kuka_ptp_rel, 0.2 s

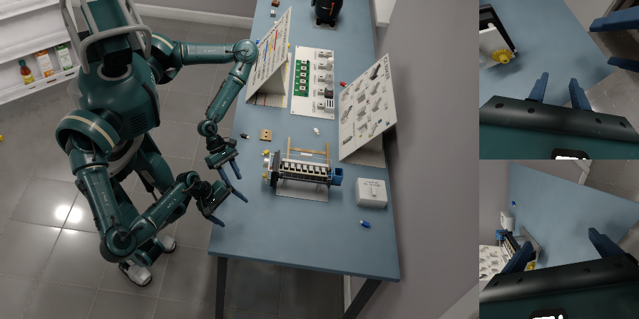R joints 62 44 -89 123 21 -68 -47, 474 -98 111, 68 20 -71, -44 -66 -61, 106. L joints 95 26 -127 126 19 -59 -76, 427 31 109, 63 -33 -70, -46 -89 0, 41. Torso joints 424. Base. Camera 715 -891 1371, -18 62 -76, 93 35 6

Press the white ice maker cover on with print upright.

L: PTP_REL {A1 -0.02, A2 -0.06, A3 0.03, A4 -0.02, A5 0.01, A6 -0.05, A7 0.02}
SET_base({forward -1.1, left 15.8, turn_left -5.66})
